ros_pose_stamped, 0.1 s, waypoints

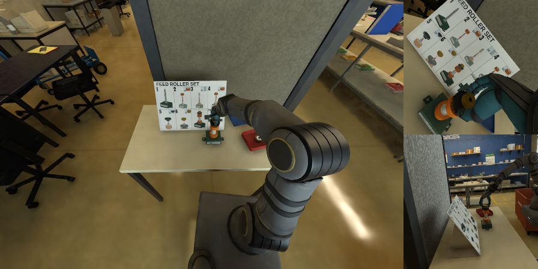R 509 145 995, -2 -1 -100, 97 25 -2, 34, tips 13 16 104, 20 62 105, 6 63 105. Base. Camera 14 167 1510, 61 6 -79, 10 -100 0
pose: {position: {x: 0.5093, y: 0.1449, z: 0.9954}, orientation: {x: -0.613, y: -0.790, z: 0.010, w: 0.004}}
gripper: {position: 0.0338}
thumb: {thumb_x: 0.0129, thumb_y: 0.0159, thumb_z: 0.1044}
index: {index_x: 0.0203, index_y: 0.0622, index_z: 0.1049}
middle: {middle_x: 0.0057, middle_y: 0.0625, middle_z: 0.1050}
base: {forward: 0.0000, left: 0.0000, turn_left: 0.000}

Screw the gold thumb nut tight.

pose: {position: {x: 0.5126, y: 0.1445, z: 0.9973}, orientation: {x: -0.418, y: -0.908, z: 0.003, w: 0.002}}
thumb: {thumb_x: 0.0129, thumb_y: 0.0161, thumb_z: 0.1045}
index: {index_x: 0.0203, index_y: 0.0619, index_z: 0.1049}
middle: {middle_x: 0.0057, middle_y: 0.0623, middle_z: 0.1050}
base: {forward: 0.0001, left: 0.0000, turn_left: 0.000}
